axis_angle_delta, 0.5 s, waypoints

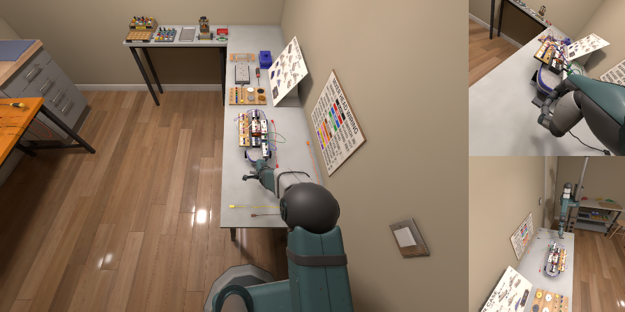R 114 644 88, -15 5 -99, 32 95 0, 0, tips 18 38 107, 19 50 108, 6 45 62. Base. Head 82 58. Camera -50 242 930, 7 52 -85, 99 -14 0

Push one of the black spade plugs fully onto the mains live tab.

position: 2.1 -0.4 10.7; rotation: -0.14 0.02 -0.99 2.0; thumb: 0.2 1.8 -1.1; index: 0.4 -1.6 -1.2; middle: 0.0 0.1 -0.1
base: 0.0 0.0 0.0
